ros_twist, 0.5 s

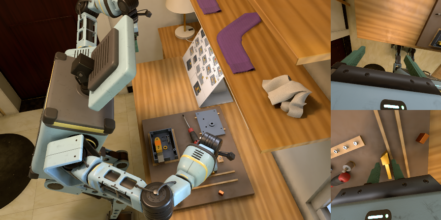R 555 -242 62, 0 0 -100, -6 -100 0, 32. L 317 364 324, 0 0 -100, 0 -100 0, 110. Base. Camera 383 -764 1152, 2 63 -78, 99 -13 -7

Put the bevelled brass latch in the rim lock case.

right_twist: {linear: {x: 0.000, y: -0.001, z: -0.037}, angular: {x: 0.00, y: 0.00, z: 0.00}}
right_gripper: {position: 0.032}
left_twist: {linear: {x: 0.000, y: 0.000, z: 0.000}, angular: {x: 0.00, y: 0.00, z: 0.00}}
left_gripper: {position: 0.110}
cmd_vel: {linear: {x: 0.000, y: 0.000}, angular: {z: 0.000}}
